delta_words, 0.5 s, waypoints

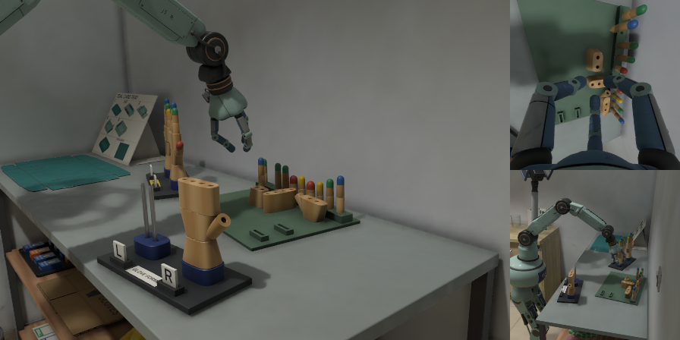R -42 191 1130, 25 92 31, 96 -27 2, 30, tips 0 -23 147, 20 11 147, -20 11 147. Base. Camera 372, -1 22 97, 100 3 0

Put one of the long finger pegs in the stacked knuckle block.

R right 40 down 46 away 139 tipaway 9 cw 11 tipright 1 open 1t500500500i500500500m500500500
